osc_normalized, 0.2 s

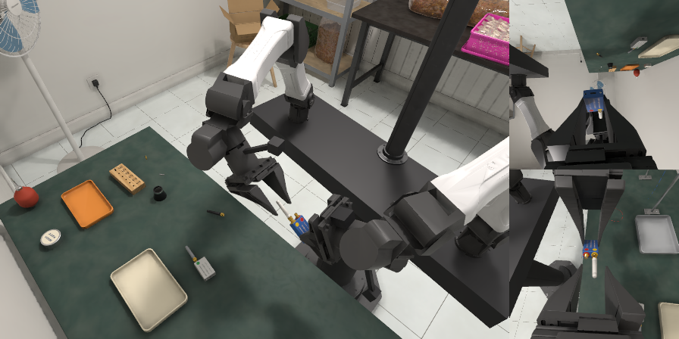R 428 18 216, -13 66 -74, 99 11 -8, 36. L 408 88 176, 13 -89 -44, 99 16 -3, 29. Camera 706 284 741, -42 -53 -74, -79 61 1

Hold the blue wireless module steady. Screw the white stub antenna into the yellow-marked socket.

[0.000, 0.000, 0.000, -0.001, 0.009, -0.006, 0.05, 0.000, 0.000, 0.000, 0.000, 0.000, 0.000, 0.35]
